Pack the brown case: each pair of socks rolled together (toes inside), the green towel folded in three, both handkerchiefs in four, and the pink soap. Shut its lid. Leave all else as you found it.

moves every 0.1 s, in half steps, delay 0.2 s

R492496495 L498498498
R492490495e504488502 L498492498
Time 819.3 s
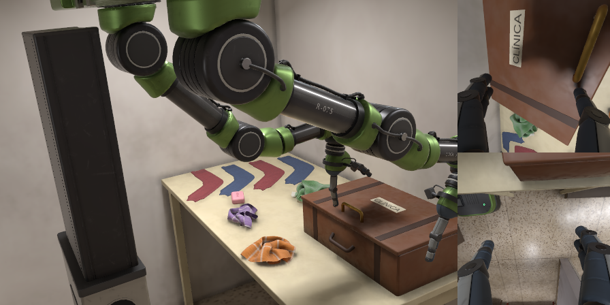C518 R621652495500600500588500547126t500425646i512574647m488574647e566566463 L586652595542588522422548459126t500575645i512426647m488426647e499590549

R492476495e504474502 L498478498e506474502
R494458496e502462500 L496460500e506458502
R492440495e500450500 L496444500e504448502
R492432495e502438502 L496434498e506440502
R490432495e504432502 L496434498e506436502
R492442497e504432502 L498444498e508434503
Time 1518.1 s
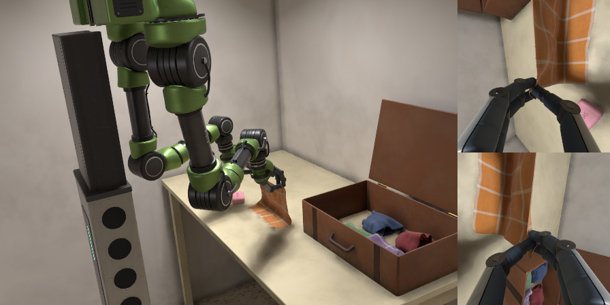C518 R533663639554567551549426546000t500495646i512500646m488502647e476623540 L511663681572568514434574487000t500503645i512496647m488497647e418625619

R531534515 L531534515
R533534513498500502500 L533534515500500504500
R533534515498500502500 L533534515
R533534513 L533534515500500502500
R531534515498500502500 L531534515500500502500
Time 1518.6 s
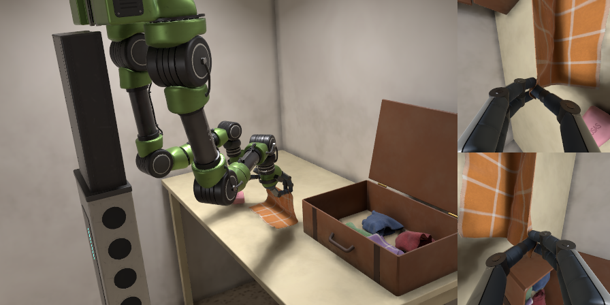C518 R540671642553569549551428548000t500495646i512500646m488502647e480621546 L519671685571569514432572486000t500503645i512496647m488497647e425625624

R529534512 L529532512500500504500
R521524508 L521522510
R512512503500500502500
hold
hold
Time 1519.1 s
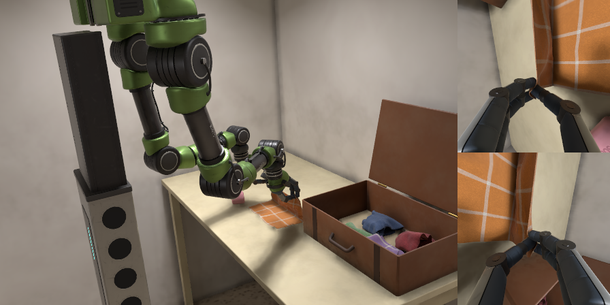C518 R545677645552570548551429548000t500495646i512500646m488502647e484619551 L524677688569571514431571486000t500503645i512496647m488497647e429624628

hold
hold
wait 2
R486504495498500502500 L488504495500502502500
R475508490496502504500 L479508492500504504500
R465512485496504504500 L471512490500504506500
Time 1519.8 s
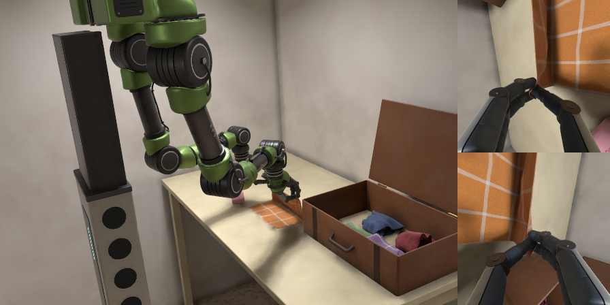C518 R546677645551571548552429548000t500495646i512500646m488502647e484619551 L524677688569571514430570486000t500503645i512496647m488497647e430624629

R461514485496504506500 L469512489499504508500
R461514483496504506500 L469514489499504508500
R461516485496504506500 L469516489499504508500
R463520485 L469520489
R465526485 L471526490
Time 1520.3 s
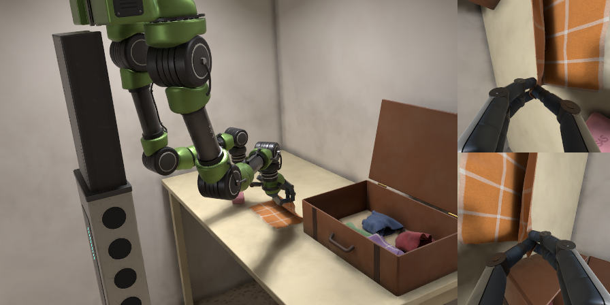C518 R539680643550574545555433549000t500495646i512500646m488502647e482620549 L519680686566574511427567488000t500503645i512496647m488496647e427625627

R465530483 L471528490
R463532483 L471530490
R463532483 L471530490
R467532485 L471532490
R471532486498500504500 L475532492500502504500
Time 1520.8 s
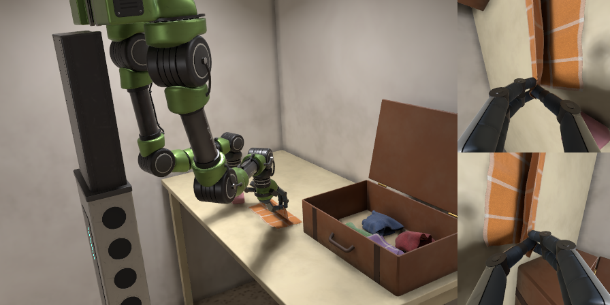C518 R532686640550575544557434549000t500495646i512500646m488502647e478621546 L513686684565575511426566488000t500503645i512496647m488496647e424625624

R475532490496502506500 L479532492500502506500
R479530490494504505500 L482530495499504508500
R481532492494504505500 L484530497499504508500
R483530493496504506500 L486530497499504508500
R483530491496504506500 L486528495499504508500
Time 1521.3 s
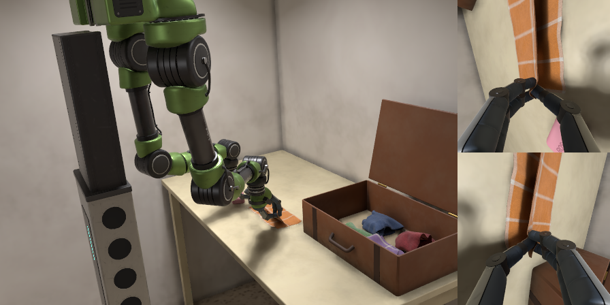C518 R526693638549577541559436550000t500495646i512501646m488502647e477621546 L508693682563577509424563489000t500503645i512496647m488496647e423625623

R487520491 L488520495
R493512493
R496504496498500502500
hold
hold
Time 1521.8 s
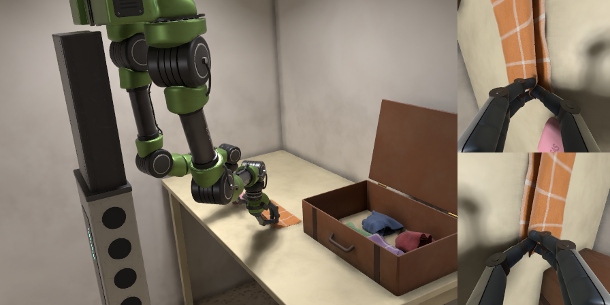C518 R524697637547579538562439550000t500495646i512501647m488502647e477621546 L506698682560580508421560490000t500503645i512496647m488496647e423625623

hold
R502496498t500515492i500490495m500488494 L502496500t500487493i500512494m500513494
R504494500t500502496i500503498m500501497 L504494500t500500497i500500497m500500497
R506492502t500487500i500513500m500516500 L506492500t500515500i500487499m500487499
R508492503t500483500i500517500m500515499 L506492499t500520501i500483500m500485500
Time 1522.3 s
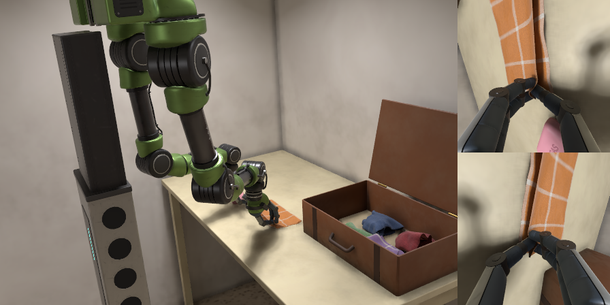C518 R524697637547580538562440551000t500495645i512502646m488503647e478621547 L507698682560580508421560490000t500503644i512495647m488496647e423625624

R506492504t500480501i500521500m500519500 L506492499t500520502i500482501m500481501
R506492504t500490500i500513500m500511500 L508492497t500510501i500490501m500489501
R506492504m500506501 L508490499t500503500i500496500
R506492502i500501501 L508490499m500499500
R506492502 L506492499
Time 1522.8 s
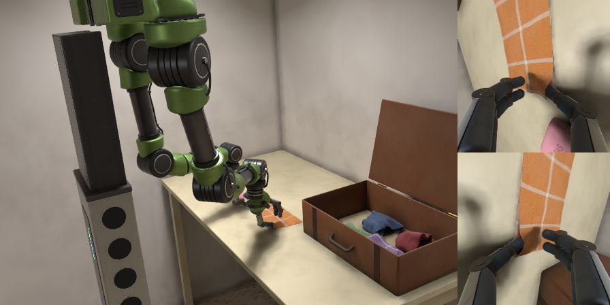C518 R525696638547580538562440551030t500475645i512523646m488522646e478621548 L508696682560580508421560490030t500524646i512477647m488477647e424625624

R504492502 L506492499
R496492498 L497494494
R487494493 L489494491
R479496488 L479494486
R475496486 L477494486
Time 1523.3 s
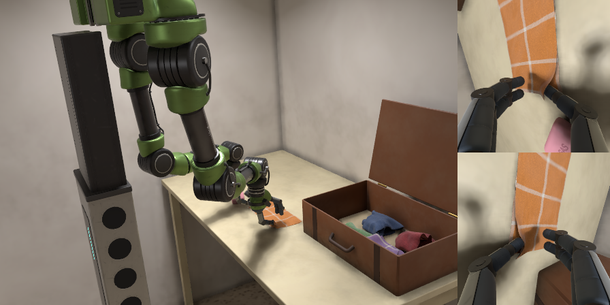C518 R525695639547580538562440551031t500475645i512523647m488523647e478620548 L509695682560580508421560490030t500524645i512477647m488477647e424625624

R475496486 L475496486
R475496486 L475496486
R477496486 L475496486
R477494486 L475494486
R477482488 L479482488
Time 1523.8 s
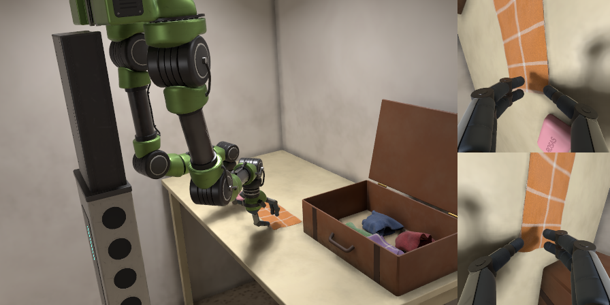C518 R520694636547580538562440551031t500475645i512523647m488523647e476622544 L504694679560580508421560490030t500524645i512477647m488477647e420625621

R479470488 L481468490
R481458490 L483458491
R485456491 L483456491
R489468493t500501501 L489468493
L493482493
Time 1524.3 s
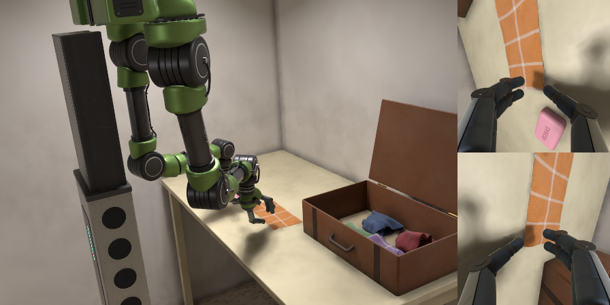C518 R517690634547580538562440551031t500475645i512523647m488523647e474623541 L500690678560580508421560490030t500524645i512477647m488477647e417625618

hold
hold
hold
R498498498 B501500500
B508500500
B519500500
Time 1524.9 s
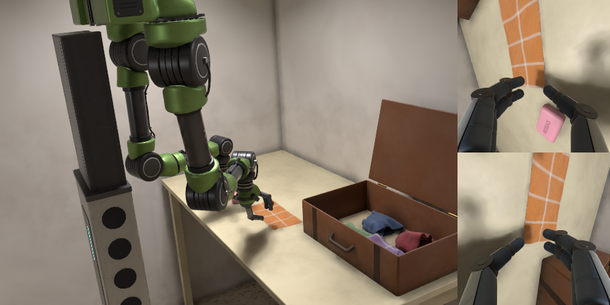C518 R516687634547580538562440551030t500476646i512523647m488523647e474623540 L499687677560580508421560490030t500524645i512477647m488477647e416625617

B527500500
B524500500
B513500500
hold
R487490491502500498500
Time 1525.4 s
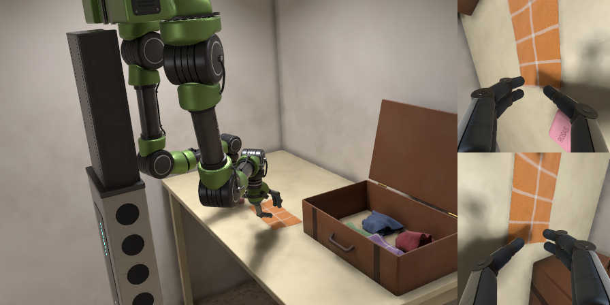C518 R527688639546580538562441551030t500476646i512523647m488523647e483623544 L510688682559580507420560490030t500524645i512477647m488477647e425625621

hold
R498498498
hold
hold
hold
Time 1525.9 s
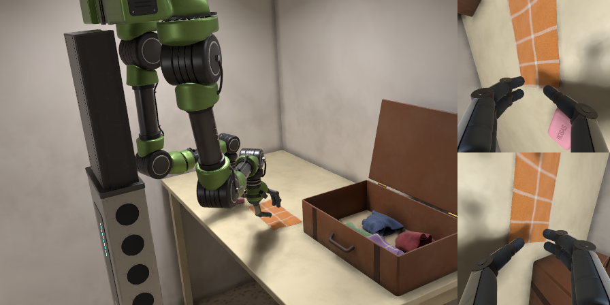C518 R524686638547580538562440550030t500476646i512523647m488523647e482623544 L507686681560580508421560490030t500524645i512477647m488477647e424625621

hold
hold
hold
hold
hold
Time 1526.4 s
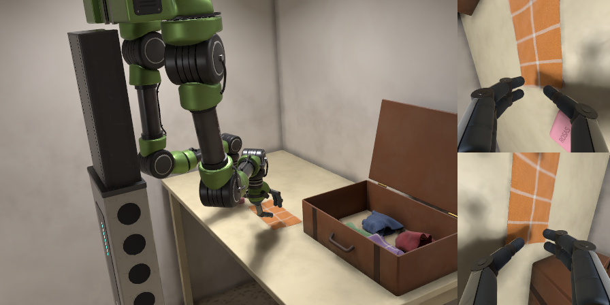C518 R524686638547580538562440550030t500476646i512523647m488523647e483623544 L508686681560580508421560490030t500524645i512477647m488477647e425625621

R500496504500516506500t500496500i500503500m500503500 L494494505502512504500t500504500i500496500m500496500
R499492508497530510500t500488500i500512500m500511500 L487486513501522510500t500512500i500488500m500488500
R497486512497542514500t500487500i500513500m500512500 L480480518503532514500t500520500i500480500m500480500
R499486514495546514500 L480480520503534514500t500525500i500475500m500475500
R499486514495548516500 L480480520503536516500t500527500i500473500m500473500
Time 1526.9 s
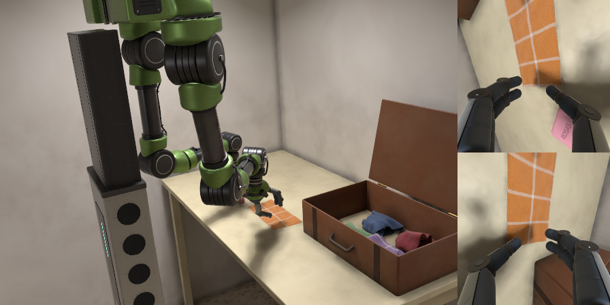C518 R525686639547582533568442545043t500469646i512529647m488529647e483623546 L507686682558582504419558496044t500532646i512470647m488470647e425625622

R501488514495548516500 L480480520503536516500t500522499i500478499m500477499
R501486514497548516500 L480480520503536516500t500513499i500486499m500486499
R501486514497548516500 L480478520503534516500
R499486512497548516500 L480478520503534514500t500502500
R501486512497548516500 L480478520505536514500
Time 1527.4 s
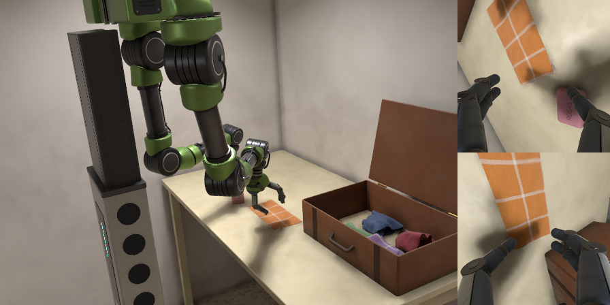C518 R525684642546587514585452520056t500463646i512536647m488535647e486620555 L503682687548587492415549518109t500564645i512437647m488437647e430625626

R501486512497548516500 L480480520505536514500
R503488514497548516500 L480482520505536516500
R501492516501546514500 L482484519507538515500
R498496520505544514500 L485490517511542513500
R498500520509544515500 L485494515513544511500
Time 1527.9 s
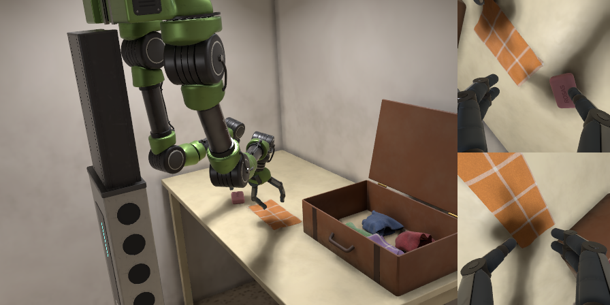C518 R525681644538592497592462491056t500463646i512536647m488535647e490616563 L499678691535592483417539541112t500565645i512436647m488436647e434625630

R498500522511544515500 L485494515515546509500
R498502522511544513500 L485494515515546509500
R498502522511544513500 L487496515517546509500
R498502522511544513500 L487496515517544509500
R498502522513544515500 L485496515515544509500
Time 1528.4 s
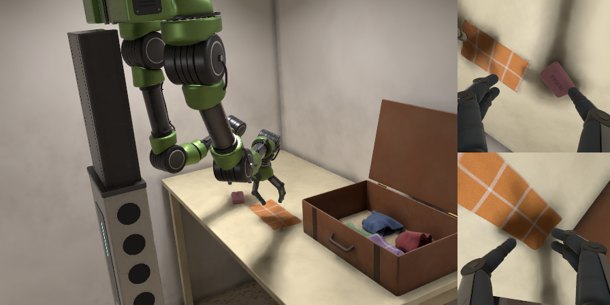C518 R524682650526596492586473458056t500463646i512536647m488535647e493614567 L495677695521596483434527570112t500565645i512436647m488436647e434625630

R498502522513544515500 L485496515515544509500
R498504520513544513500 L485496515515546509500
R498504520511544513500 L485496515515546509500
R498504520511544513500 L485496515515546507500
R498502520511544513500 L485496515515546507500
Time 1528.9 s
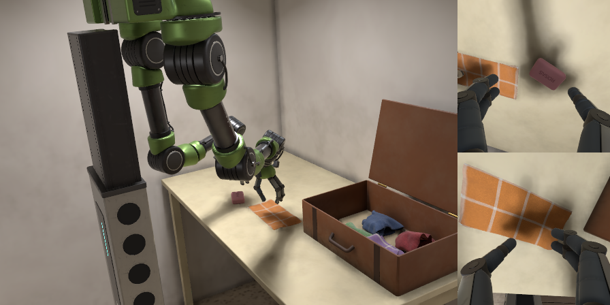C518 R524683654514599493571485431056t500463646i512536647m488535647e495613567 L492677699510599489459515590112t500565645i512436647m488436647e432625628

R498502522513544513500 L485496515517544509500
R498502520513544515500 L485496515517544509500
R499504518511540513500 L487496513515542509500
R499502512507530511500 L489498507512532505500
L494498503506518502500
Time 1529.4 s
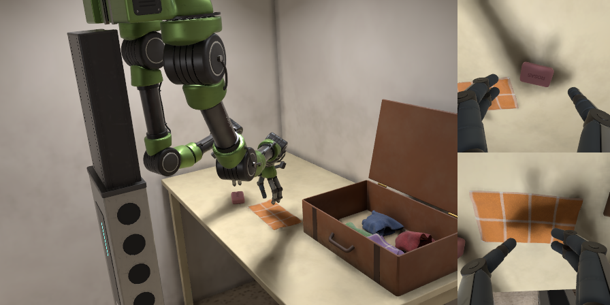C518 R523684659502600498547497412056t500463646i512536647m488535647e495613567 L489676702501600498489503599112t500565645i512436647m488436647e429625625

hold
hold
hold
hold
R504520502
R509542507500502498500
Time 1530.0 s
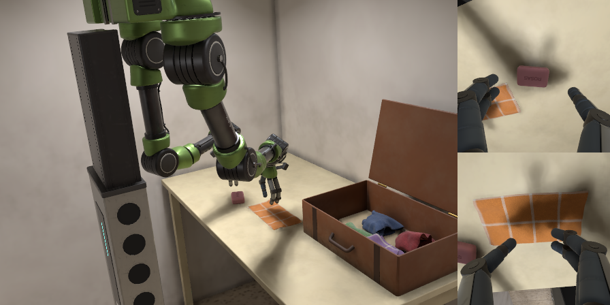C518 R523684660499600500541500409056t500463646i512536647m488535647e495613567 L488676703500600500496500600112t500565645i512436647m488436647e428625624

R513560513500504498500
R515562513
R509550509502504500500
R506536502
R500526498
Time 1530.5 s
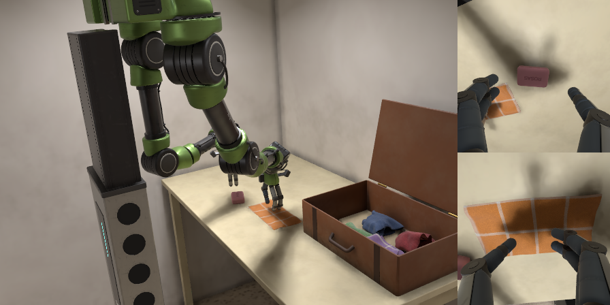C518 R526694663500600499539499408056t500463646i512536647m488535647e498609573 L488677703500600500496500600112t500565645i512436647m488436647e428625624

R500520498
R498520498
R498518498
hold
hold
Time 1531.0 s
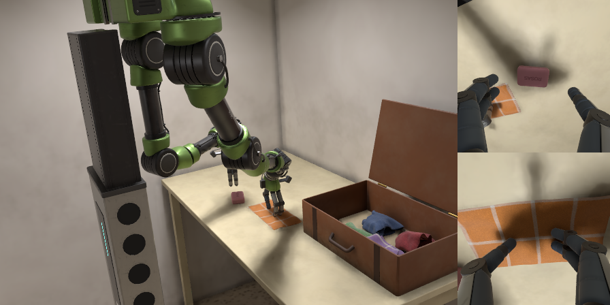C518 R526699663500600500538500408056t500463646i512536647m488535647e500607575 L488676703500600500496500600112t500565645i512436647m488436647e428625624

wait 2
Rt500505500i500495500m500495500
hold
Rt500505500i500495500m500495500
Rt500506500i500495500m500495500
Rt500506500i500495500m500495500
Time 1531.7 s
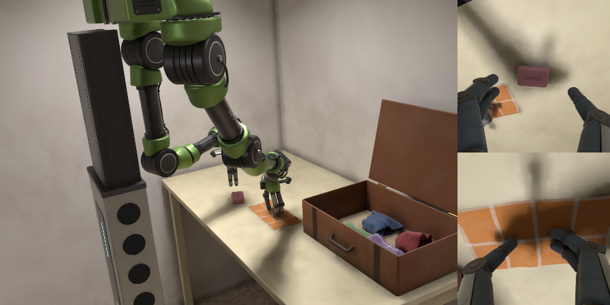C518 R526700663500600500538500408051t500466646i512534647m488533647e500607576 L488676703500600500496500600112t500565645i512436647m488436647e428625624

R498502496t500506500i500495500m500494500
Rt500506500i500494500m500494500
Rt500506500i500494500m500494500
Rt500506500i500494500m500494500
Rt500506500i500494500m500494500
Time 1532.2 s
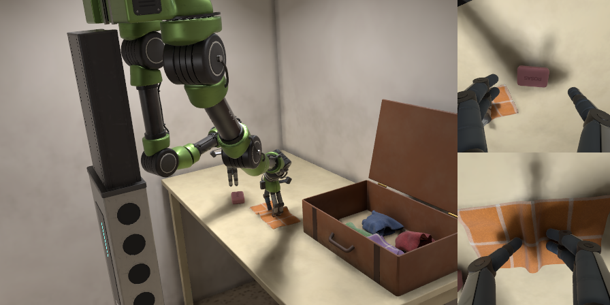C518 R526700663500600500538500408037t500473646i512528647m488526647e500607576 L488676703500600500496500600112t500565645i512436647m488436647e428625624

Rt500506500i500494500m500494500
Rt500506500i500494500m500494500
Rt500506500i500494500m500494500
Rt500506500i500494500m500494500
Rt500506500i500494500m500494500
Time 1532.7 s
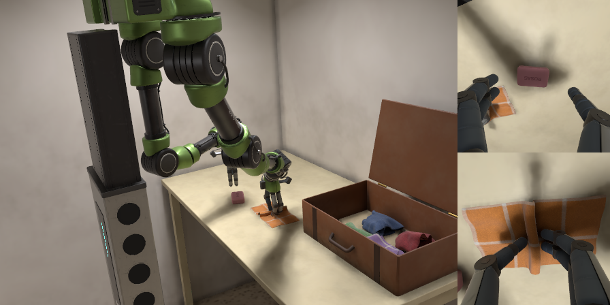C518 R526700663500600500538500408018t500482646i512518647m488517647e500607576 L488676703500600500496500600112t500565645i512436647m488436647e428625624

Rt500506500i500494500m500494500
Rt500506500i500494500m500494500
Rt500506499i500494499m500494499
Rt500507499i500493499m500493499
Rt500501499i500493499m500493499
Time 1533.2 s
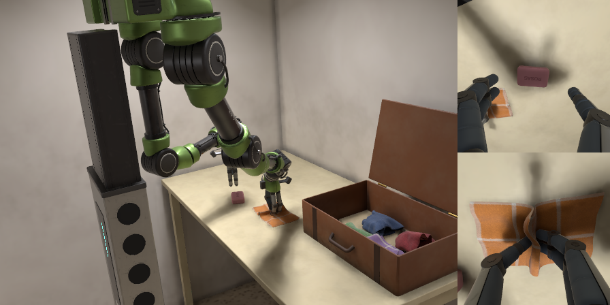C518 R526700663500600500538500408005t500489646i512511647m488511647e500607576 L488676703500600500496500600112t500565645i512436647m488436647e428625624

Rm500496499
Ri500493499m500499499
Ri500493499
Rt500505498i500496498m500496498
Rt500511495i500492496m500491497
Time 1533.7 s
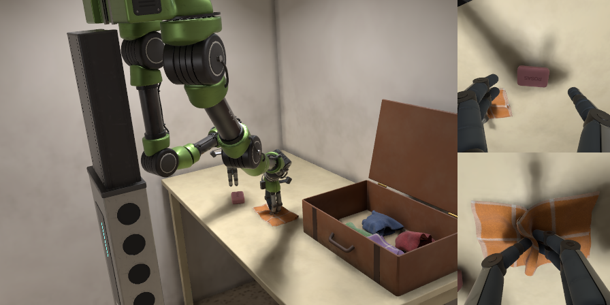C518 R526700663500600500538500408000t500489646i512506647m488507647e500607576 L488676703500600500496500600112t500565645i512436647m488436647e428625624

Rt500517491i500488493m500486494
Rt500518491i500487493m500486494
hold
hold
hold
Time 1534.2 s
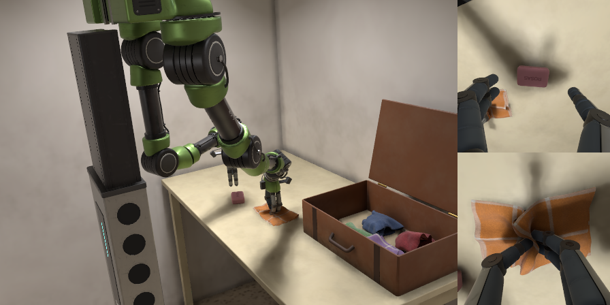C518 R526700663500600500538500408000t500491645i512505646m488506646e500607576 L488676703500600500496500600112t500565645i512436647m488436647e428625624

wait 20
R498492496
R498480496
R500468498m500487494
R500462498
R498460498
R498460496
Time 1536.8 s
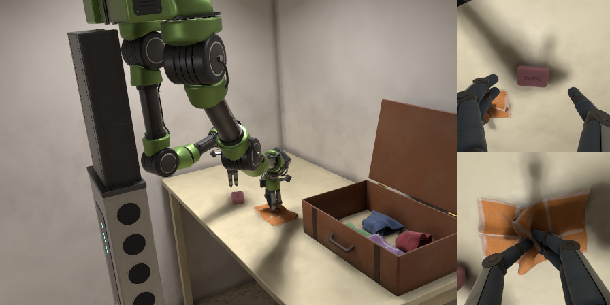C518 R526697663500600500538500408000t500492644i512505646m488505646e499608574 L488676703500600500496500600112t500565645i512436647m488436647e428625624

R500452494
R501446490
R501440488
R501436488
R501434486
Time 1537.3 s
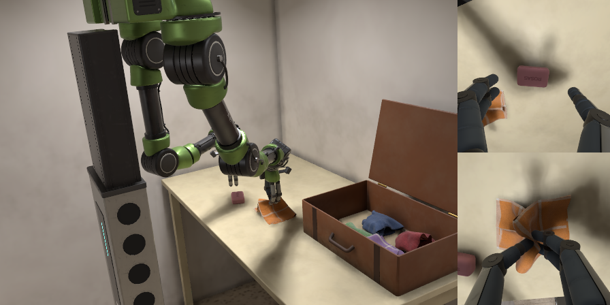C518 R526687662500600500538500408000t500492644i512505646m488505646e497612569 L488676703500600500496500600112t500565645i512436647m488436647e428625624

R501434486
R501434488
R501436488
R501434488
R501434486
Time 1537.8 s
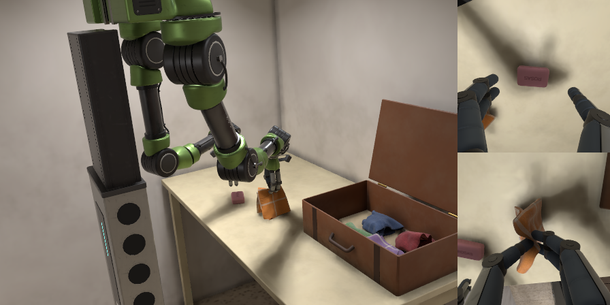C518 R526673660500600500538500408000t500492644i512505646m488505646e496614566 L488676703500600500496500600112t500565645i512436647m488436647e428625624

R501434486
R501438488
R501456490
hold
hold
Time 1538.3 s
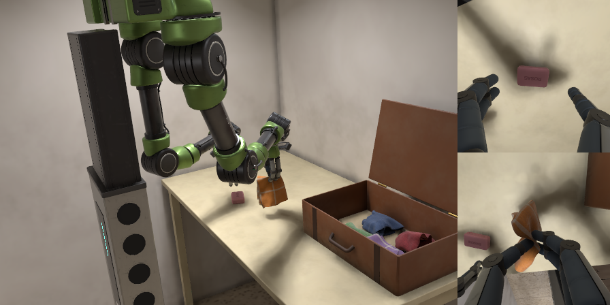C518 R527662658500600500538500408000t500492644i512505646m488505646e496614564 L488676703500600500496500600112t500565645i512436647m488436647e428625624

hold
hold
hold
hold
hold
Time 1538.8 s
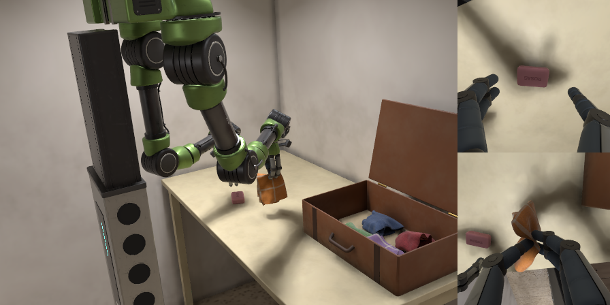C518 R527660658500600500538500408000t500492644i512505646m488505646e496614564 L488676703500600500496500600112t500565645i512436647m488436647e428625624

hold
hold
hold
hold
hold
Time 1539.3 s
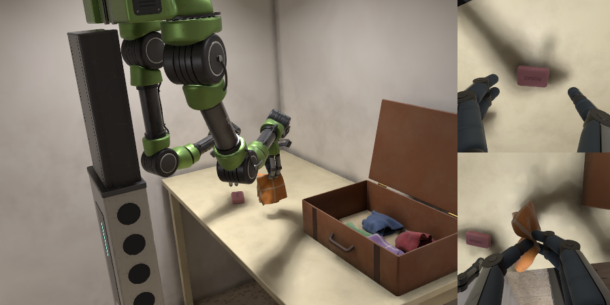C518 R527660658500600500538500408000t500492644i512505646m488505646e496614564 L488676703500600500496500600112t500565645i512436647m488436647e428625624

hold
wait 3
R513476483
R527456470
R540438457
R542434453
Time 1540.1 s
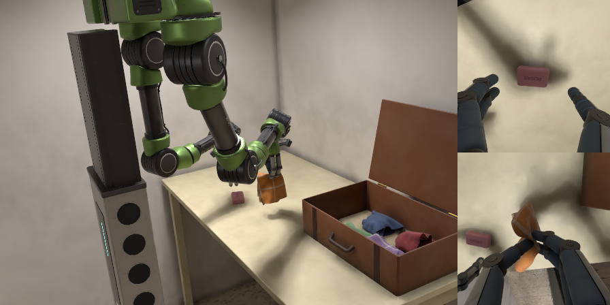C518 R529658656500600500538500408000t500492644i512505646m488505646e496615564 L488676703500600500496500600112t500565645i512436647m488436647e428625624

R544432453
R542434453
R548444452
R552456448498498500500
R556464448
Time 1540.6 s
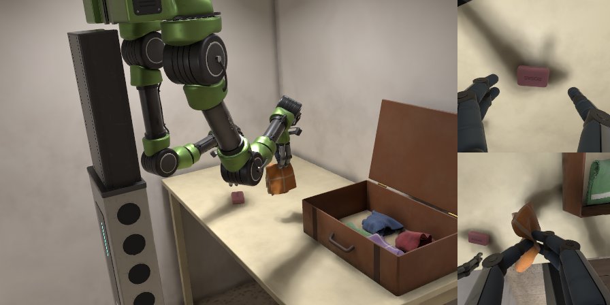C518 R537646648500600501538501408000t500492644i512505646m488505646e499615562 L488676703500600500496500600112t500565645i512436647m488436647e428625624

R557468446
R559470447500498500500
R559472447
R559480445500498500500
R561488443500498500500
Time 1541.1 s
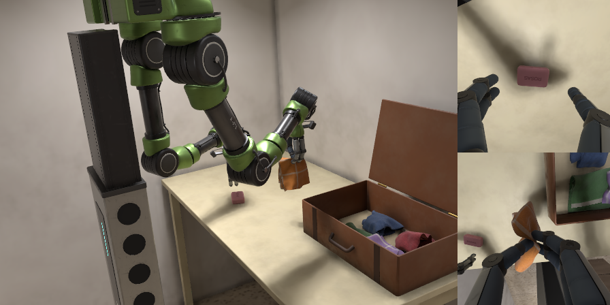C518 R549639638500600500539500408000t500492644i512505646m488505646e504614560 L488676703500600500496500600112t500565645i512436647m488436647e428625624

R561494439500496500500
R563498439
R563498439
R563500439498498498500
R561504439
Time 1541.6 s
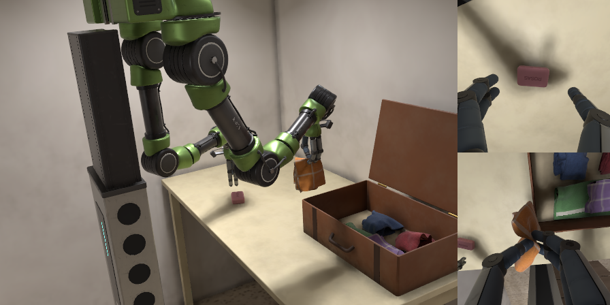C518 R563637626500600500541500409000t500492644i512505646m488505646e510613556 L488676703500600500496500600112t500565645i512436647m488436647e428625624

R559512439
R557516441
R555516444
R538512459
R520506476500500500500
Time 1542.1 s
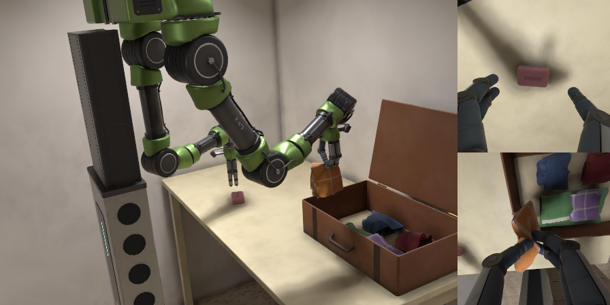C518 R575639614500600500542500409000t500492644i512505646m488505646e515612552 L488676703500600500496500600112t500565645i512436647m488436647e428625624

hold
hold
R498498500
hold
hold
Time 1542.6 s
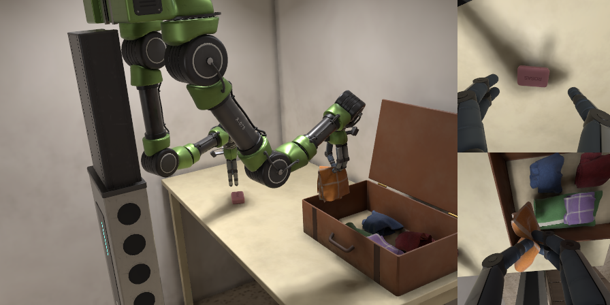C518 R578640611500600500542500409000t500492644i512505646m488505646e516612551 L488676703500600500496500600112t500565645i512436647m488436647e428625624

hold
R498498500
hold
hold
hold
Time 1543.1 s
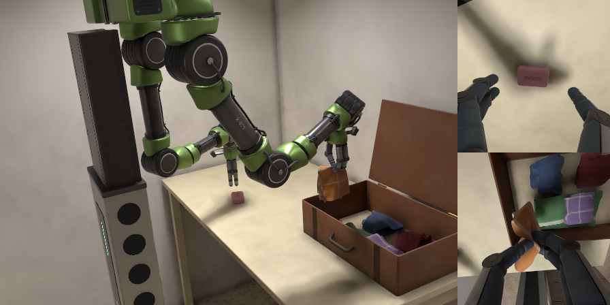C518 R578640612500600500542500409000t500492644i512505646m488505646e517612551 L488676703500600500496500600112t500565645i512436647m488436647e428625624

hold
hold
hold
hold
hold
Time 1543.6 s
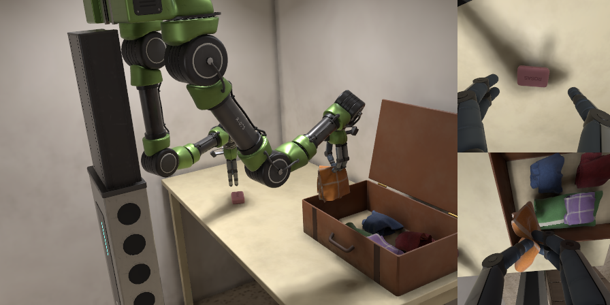C518 R578640612500600500542500409000t500492644i512505646m488505646e517612551 L488676703500600500496500600112t500565645i512436647m488436647e428625624

R498522500
R498548504
R496568506
R496572506
R496568506
R496562504
R496558506
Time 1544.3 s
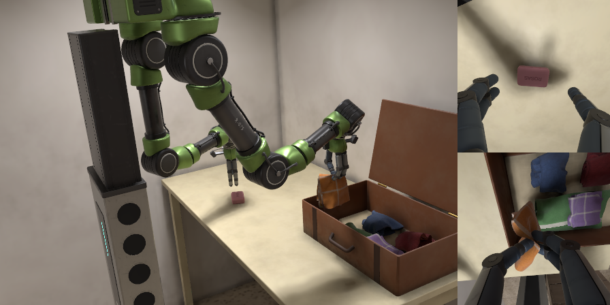C518 R578649613500600499542500409000t500492644i512505646m488505646e515613551 L488676703500600500496500600112t500565645i512436647m488436647e428625624

R494556505
R494554505
R496552504502500500500
R500546494
R505538482504500500500
